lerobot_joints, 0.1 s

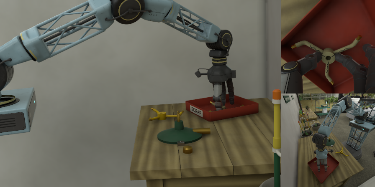R joints 4 63 30 60 -29 64 -31, 921 151 34, 0 0 -100, 56 83 0, 29, tips 0 -27 175, 30 95 176, 0 26 177, -30 95 176. Torso joints 473. Camera 309 -1335 466, 18 96 -22, 98 -20 -8
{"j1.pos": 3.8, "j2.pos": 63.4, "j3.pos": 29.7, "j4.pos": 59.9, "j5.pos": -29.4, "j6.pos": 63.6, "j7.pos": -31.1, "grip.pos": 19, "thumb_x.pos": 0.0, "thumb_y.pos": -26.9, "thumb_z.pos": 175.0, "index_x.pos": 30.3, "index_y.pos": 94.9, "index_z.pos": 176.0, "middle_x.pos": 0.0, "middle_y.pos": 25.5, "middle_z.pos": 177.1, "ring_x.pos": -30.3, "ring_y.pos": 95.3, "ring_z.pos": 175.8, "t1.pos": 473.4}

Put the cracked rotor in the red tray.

{"j1.pos": 3.6, "j2.pos": 63.7, "j3.pos": 29.6, "j4.pos": 59.4, "j5.pos": -29.4, "j6.pos": 64.0, "j7.pos": -31.3, "grip.pos": 19, "thumb_x.pos": 0.0, "thumb_y.pos": -27.9, "thumb_z.pos": 175.0, "index_x.pos": 30.3, "index_y.pos": 94.7, "index_z.pos": 176.1, "middle_x.pos": 0.0, "middle_y.pos": 25.5, "middle_z.pos": 178.1, "ring_x.pos": -30.3, "ring_y.pos": 95.0, "ring_z.pos": 175.9, "t1.pos": 473.1}
